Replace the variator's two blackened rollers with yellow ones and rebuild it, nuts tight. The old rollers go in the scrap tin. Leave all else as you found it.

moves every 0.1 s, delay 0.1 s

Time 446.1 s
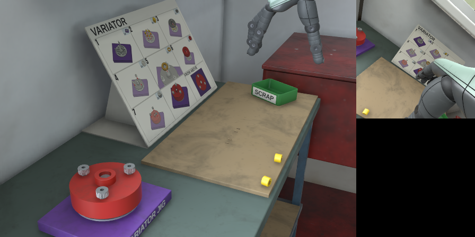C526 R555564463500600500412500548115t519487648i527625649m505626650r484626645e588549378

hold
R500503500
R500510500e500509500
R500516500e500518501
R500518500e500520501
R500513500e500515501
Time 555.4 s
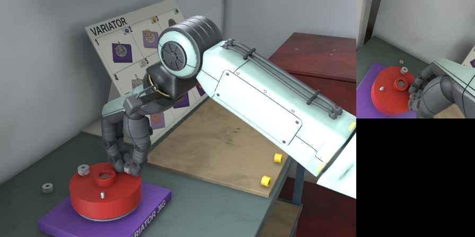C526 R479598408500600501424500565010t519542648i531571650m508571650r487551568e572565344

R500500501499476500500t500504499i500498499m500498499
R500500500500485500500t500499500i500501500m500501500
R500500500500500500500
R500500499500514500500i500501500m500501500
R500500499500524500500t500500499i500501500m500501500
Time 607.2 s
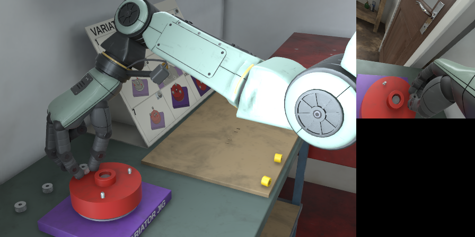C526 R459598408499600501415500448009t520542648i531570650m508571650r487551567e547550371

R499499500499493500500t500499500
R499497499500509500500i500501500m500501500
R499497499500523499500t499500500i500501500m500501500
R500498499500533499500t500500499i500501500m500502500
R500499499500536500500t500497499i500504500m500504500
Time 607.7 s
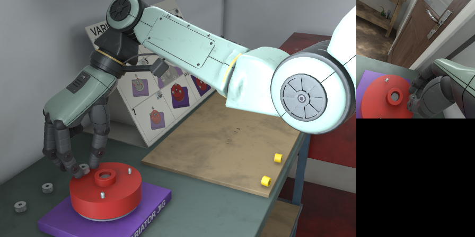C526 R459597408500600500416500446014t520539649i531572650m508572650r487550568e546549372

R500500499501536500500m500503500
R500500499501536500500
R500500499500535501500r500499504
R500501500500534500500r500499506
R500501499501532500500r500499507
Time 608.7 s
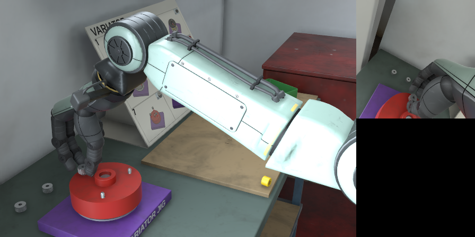C526 R459597407500600499425500567019t520537649i531576650m508576650r487548576e557561350

R499500500501533500500t500499500
R499500500500535499500t499502500i500498500r500500503
R499500500500537499500t499506500i500495500m500496500
R500500500500538499500t499506500i500493500m500495500
R500501499500534499500t500506500i500493500m500495500
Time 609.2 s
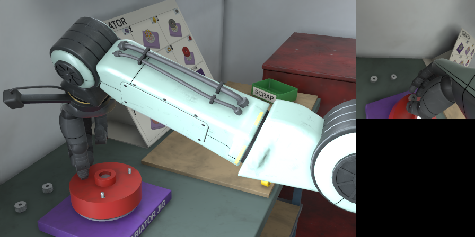C526 R459597407499600500482500598018t520538649i531574650m508575650r487548579e548557348

R499503499501524499500t500501499m500495499
R500503499500514498500t501508497i499496498m500497498r500500499
R500503499500506498500t502515495i498494497m500494497r500500497
R500502499t503521493i498491496m500491496r500500496
R501501499500500500500
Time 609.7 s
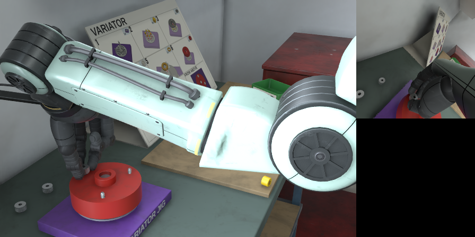C526 R459598407500600500521500598010t519541648i531569650m508572650r487549579e537552350

Rr500500497
Rt502516495m499492497r500500497
R500501500499496499500t502518494m499491496r500500497
R500501499499488500500r500501497
R501501499500479500500r500501497
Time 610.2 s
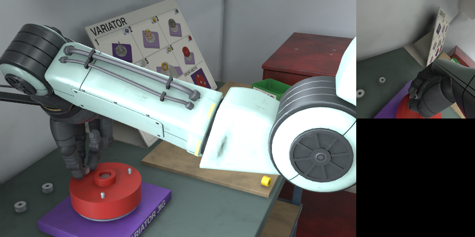C526 R459598407500600500519500598009t519542648i531569650m508572650r487549573e538552349

R501501500500469500500i498490496r500501497
R501501500500464500500
R501501500500464500500r500501497
R501501500500465500500
R501501500500466501500
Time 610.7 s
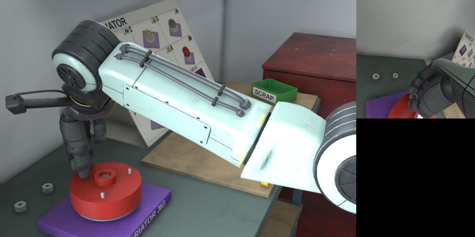C526 R459598407501600500464500593009t519542648i532569650m508571649r487550569e551559348

R501501500500467501500r499501499
R501501501500468501500
R501501501499468500500
R500501501499468500500
R500501501500468500500
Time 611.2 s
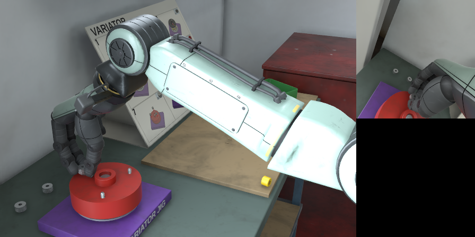C526 R459598407500600500416500554009t519542648i532569650m508571649r486551567e558561351

R500501501500468501500
R500501501499467501500
R500501501499466500500
R500501501500465500500
R500501501500464500500
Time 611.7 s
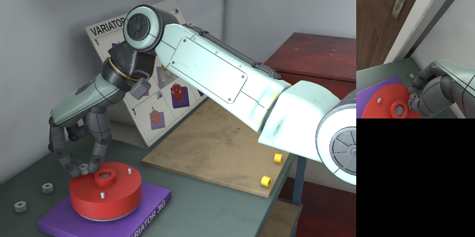C526 R460598407500600500400500494009t519542648i532569650m508571649r486551567e555557361

R499501501499462499500
R499500501499463499500t502512496i498494498m500494498
R499500501499473500500t500503500i500499500m500499500
R499500500499486500500t499500500i500501500m500501500
R499498500500502500500t499500500
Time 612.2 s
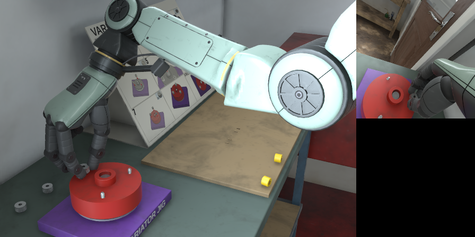C526 R459598408500600500424500435010t520541649i532570650m508571649r486551567e543546374

R499496499500517500500t499500500i500501500m500502500
R499497499500529500500t500500499
R500499499500536500500t500498499i500504500m500504500
R500500499500537500500m500502500
R500500499501536500500t500498499m500501500
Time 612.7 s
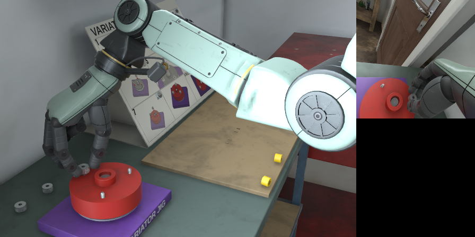C526 R459597408500600500406500466015t519538649i532572650m508574649r486551567e550553367

R500500500501535500500t500499500r500499501
R500500500501534500500i500501500r500498505
R500500500501533500500i499501500m500501500r501499506
R500500499501532500500r501499506
R500500499501532500500t501498501r500499505
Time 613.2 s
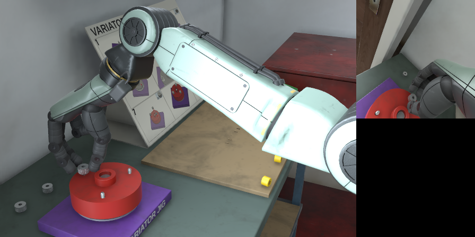C526 R459596408500600500405500531018t519538648i532575650m508575649r486550571e557560355

R499501499501532500500r500499504
R499501499501532500500
R500500500500533500500
R500500500500534500500
R499500500501535499500r500500501
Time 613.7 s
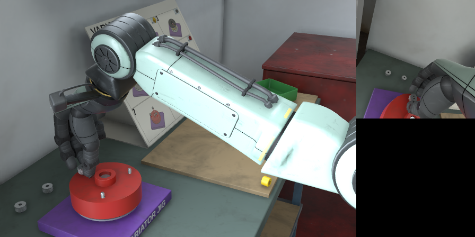C526 R459597407499600499441500580020t520536649i531576650m508576649r486549577e556560349

R499500500501536499500t500503500i500497500m500498500r500500503
R499499500500537499500t500506500i500495500m500496500
R499500499500536499500
R499502499500528499500t500506500i500495500m500496501
R500504499500515499500t500501499i500499500m501500500
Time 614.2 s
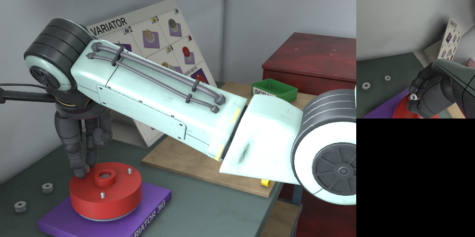C526 R459597407499600500505500600013t519540649i531572650m508573650r486549580e542554349

R500503499500499499500t501508497i499497498m500497498r500500499
R501501499500484499500t502515495i498494497m500494496r500500496
R501501500500472499500t502519494i498491497m499491496
R501500500500465500500r500500496
R501500500500464500500r500500497
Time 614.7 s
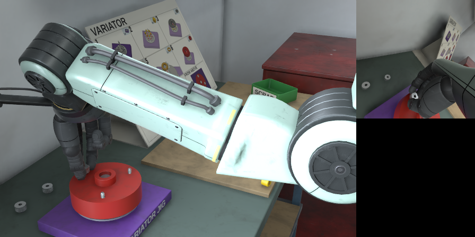C526 R459598407500600500494500600010t520543648i531571649m508572649r486549576e544556348

R501500501500465500500r500500497
R501500501500466501500i498490497r500501497
R501500501500467501500r500501497
R501500501500468501500
R500501501500468501500t501517494r500501497
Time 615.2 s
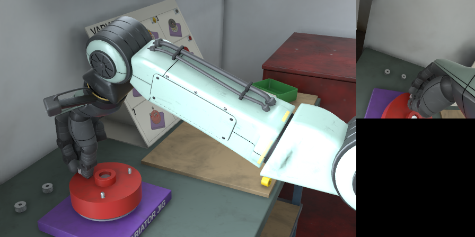C526 R459598407501600500434500575009t520543648i531571650m507572649r486550572e557561349

R500501501500468500500
R500500501499468500500
R500500501499468500500r500501498
R500500501500468500500
R500500501499467500500
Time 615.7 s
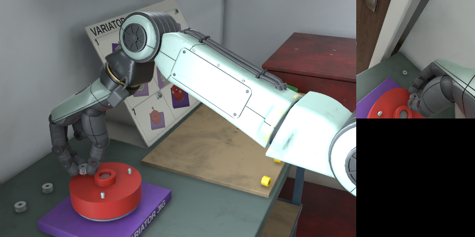C526 R460598407500600501403500523009t520543648i531570650m507572649r486551569e558560356

R500501502499466500500
R499501501499465500500
R499500501500462500500
R499500501500461500500t500514496i499493498m500495498
R499500501499470499500t500505498i500497499m500498499
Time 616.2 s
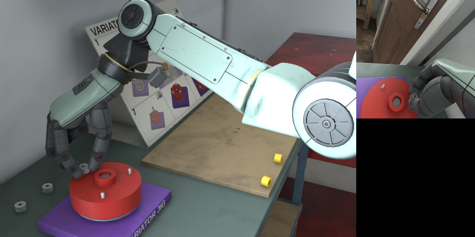C526 R460598408499600501409500458009t520542648i531570650m507571649r486551567e549552368

R499500501499482499500t500500499i500501500m500501500
R499498500500498500500t500499500
R499496499500513500500i499501500m500501500
R499496499500526499500i500501500m500502500
R500498499500534499500t500499500i500503500m500503500
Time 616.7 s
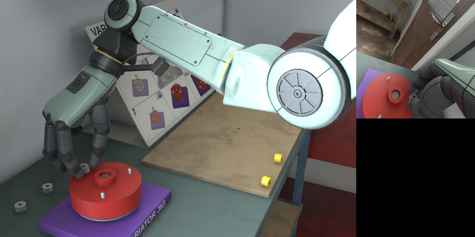C526 R459597408500600500420500440014t520539649i531572650m507572649r486551567e544548373

R500500499500537500500t500499499i500503499
R500501499500537501500t500498499i500503500m500501500
R500501499500535500500i500501500m500499500
R500500499501534500500
R500500500501533500500i500501500m500500501r500498505
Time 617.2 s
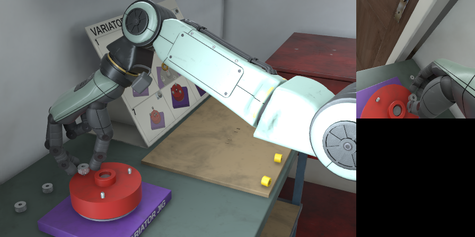C526 R459597407500600499400500502019t520537648i531576650m507575649r486551567e555557360

R500501499501533500500t500499501i500501500m501501501r500499506
R500501499501532500500r500499506
R500500499501531500500r500499505
R500501499500532500500m500501500
R499501500500533499500t500498500
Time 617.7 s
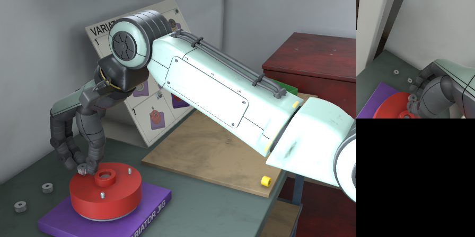C526 R459596407500600500420500560019t519537649i531576650m508575650r486550574e558561351

R499500500501533499500t500499500
R499500499501534499500r500500501
R500501499500536499500t500502500i500498500m500498500r500499504
R500500500500537499500t500505500i500495500m500495500
R500500500501538499500t500505500
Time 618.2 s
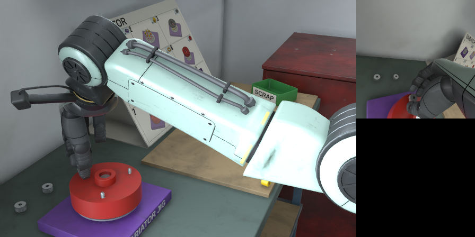C526 R459597407499600499473501596020t519536649i531576650m508576650r487549577e550558348

R499501500501531499500t500505500i500495500m500495500
R499503499500520499500t500499500m500499500
R500503498500510499500t501506498i499498499m500497498r500501499
Rt502513496i499495498m500493497r500500497
R500501499500501499500t503519494i498492497m499490496r500500496
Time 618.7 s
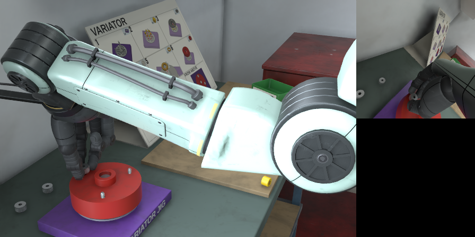C526 R459597407499600500520500598013t519540649i531571650m508572650r487548580e538552349

hold
Rt501512496i499494498m500493497r500500496
R500501500499493500500t501511497
R500501500499484500500r500500497
R500501499500474500500t501513496i499493498m500493497r500501497
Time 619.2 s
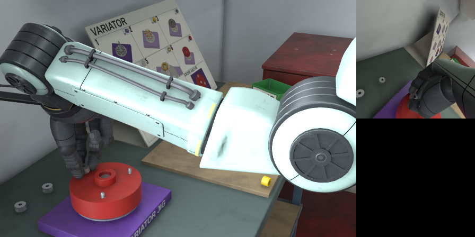C526 R459598407500600500517500599010t520542648i531571650m508571650r487548574e539552349

R500501499500466500500t501515495i498492498m499492497r500501497
R501501500500464500500t501517494i498491497m499491496r500501497
R501501500500464501500r500501497
R501501500500465501500
R501501500500467501500r500501498
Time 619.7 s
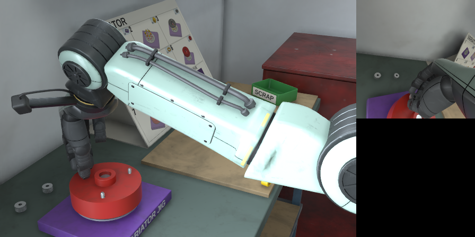C526 R459597407501600500458500591009t520542648i531571650m507571650r487550570e552559348

R500501500500468500500
R500501500500469500500t500516495r500502499
R500501500499469501500
R500501501499469501500
R500501501499468500500
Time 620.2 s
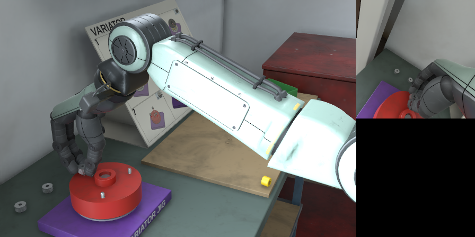C526 R459598407500600501413500550009t520542648i531570650m507570649r486552567e559561352

R500501501500467500500
R500501501500467500500
R500501501500467500500
R500501501499465500500
R500501501499463499500
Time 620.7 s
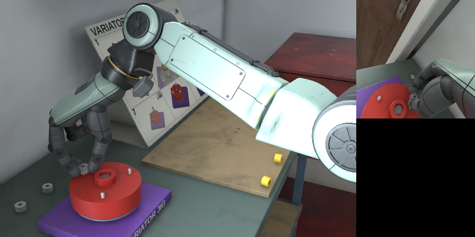C526 R459598407500600501401500489009t520542648i531570650m507570649r486552567e554557362

R500501501500461499500m500493497
R500500500500467500500t500508498i499496499m500496499
R500500500499478500500t500499500i499500500m500500501
R499499500499493499500i500501500m500501500
R499497499500509499500
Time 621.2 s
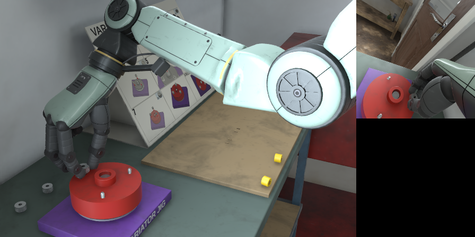C526 R459597408499600500426499433011t520541649i530571650m507571650r486552567e543546375

R499497499501523500500t500500499i500501499m500501499
R500498499500533500500t500500499i500502500m500502500
R500499499500537500500t500498500i500504500m500503500
R500499499501537500500t500498500i500503500m500503500
R500500500501536500500
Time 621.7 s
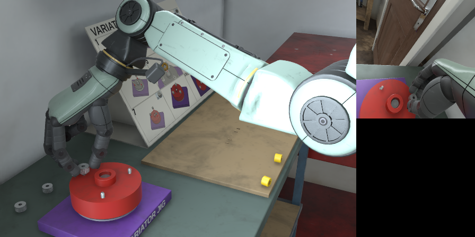C526 R459596407500600500404500472016t519538648i531574650m507573650r486552567e551554366

R500500500501534501500r500498504
R500500500501533501500r500499506
R500500499500533500500m501501500r500499506
R499500499500532500500r500499506
R499500499501532500500t501498501r500498504
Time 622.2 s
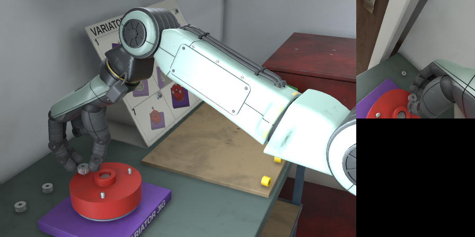C526 R459596407500600499407500536018t518538648i531575649m507575649r486551573e558560354

R500501500501532500500i500501501
R500500500501533500500
R500500500501533499500
R499499500501534499500r500500501
R499500500501535499500t500501500i500498500r500500503
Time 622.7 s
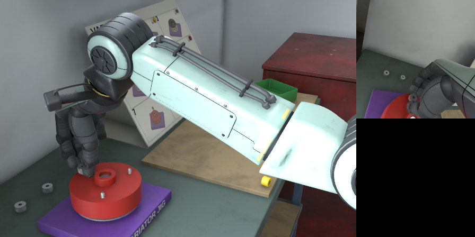C526 R459596407500600499445500583020t519537649i531576650m508576650r487549577e555560349

R499499500501537499500t500504500i500495500m500496500
R499499500500538499500t500505500i500494500
R499500500500533500500t500505500i500494499m500496500
R499503499501524499500t500502500
R500503499501509499500t501506498i499496499m500497499r500500499
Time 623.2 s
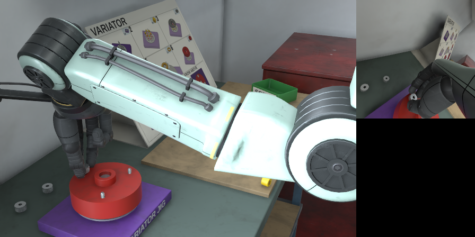C526 R459597407499600499509501600013t519540649i531571650m508573650r486549580e541554349

R501502499500493499500t502514495i499494498m499494497r500500496
R501502499500479499500t503519493i498491497m499491496
R501502499500468500500r500500496
R501501500499463500500t501517495i498490497r500500497
R501501500500463500500r500500497
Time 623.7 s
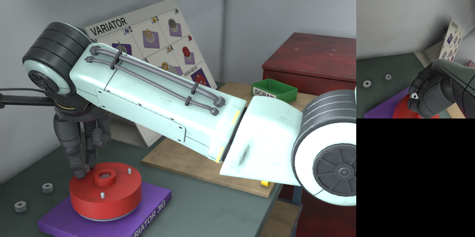C526 R459597407500600500489500599009t520543648i531570650m507572649r487549576e546556348

R501501500500465501500r500501497
R501501500500466501500r500501497
R501501501500467500500
R501501501500468500500t501517494r500501497
R501501501500468501500
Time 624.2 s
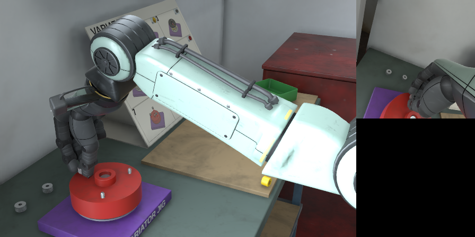C526 R459597407501600500430500572009t520542648i531570650m507571649r486550571e557561350

R501501501499468501500
R500501501499468500500r500501498
R500501501500468500500
R500501501500467500500
R500501501500465500500
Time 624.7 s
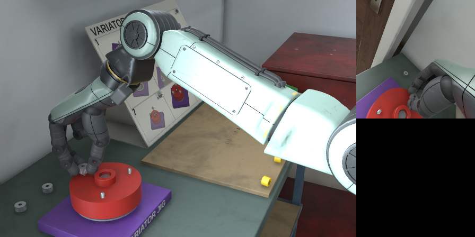C526 R459597407500600500402500519009t520542648i531570650m507571649r486551568e557559356

R500501501499464500500
R500501501499462500500
R499501501500460500500
R499501501500465500500t500510497i499495498m500496498
R499501501499475500500t500501500i500499500m500499500
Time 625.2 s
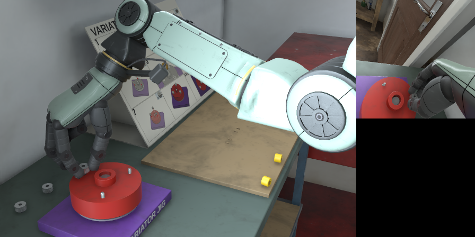C526 R460597408500600501413500451009t520542648i531570650m507571649r486551567e547550370

R499500500t500499500i500501500m500501500
R499497500500506499500i500501500
R499497499500520499500i500501500m500502500
R499498499500531500500t500500499i500501500m500502500
R500498499501536501500t500498499i500504500m500504500
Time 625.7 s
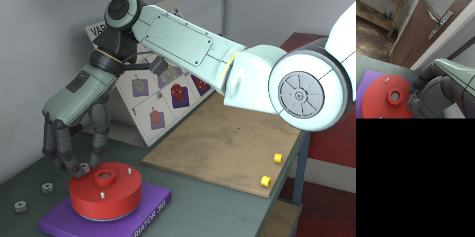C526 R459597408501600500417500444014t520539649i531571650m507572649r486551567e545548372

R500499499501537501500t500498499m500502500
R500500499500536500500t500498500m500501500
R500500500500535500500i500502499r500498504
R499500500501534500500i500501500r500497507
R500500500501533500500m501501501r500498509
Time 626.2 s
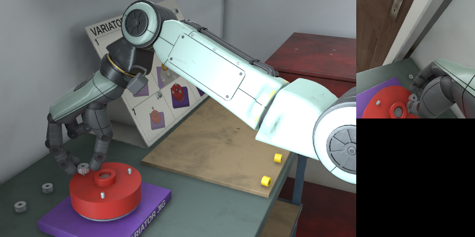C526 R459596407500600499400500509020t520537648i531575650m507575649r486551568e556558359

R500500499501532500500r500499507
R500500499501531500500t500498501
R500501500501532500500t500499501
R500501500501532500500
R500500500501533499500
